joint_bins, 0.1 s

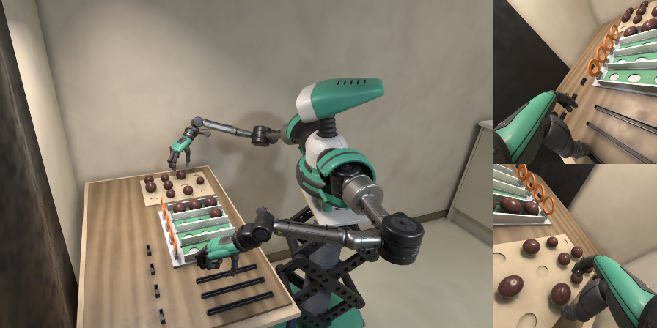R joints 54 51 -28 76 81 -72 -35, 609 -341 942, 7 6 -100, 75 65 9, 65, tips 15 7 125, 24 87 126, 7 86 125, -10 40 66, -21 39 59. L joints 86 98 -79 118 91 -46 0, 465 379 978, 10 -3 -99, -94 34 -10, 71, tips 15 -4 125, 24 -90 126, 7 -89 125, -10 -40 66, -21 -39 59. Torso joints 243. Base. Camera 501 1096 1681, -13 -88 -45, -99 12 4

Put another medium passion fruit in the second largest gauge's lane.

125 127 128 126 128 131 125 162 128 130 128 128 127 128 128 128 128 128 128 128 128 128 128 128 128 128 128 128 128 128 188 128 128 128 128 128 128 128 128 128 128 128 128 128 128 128 128 128 128 128
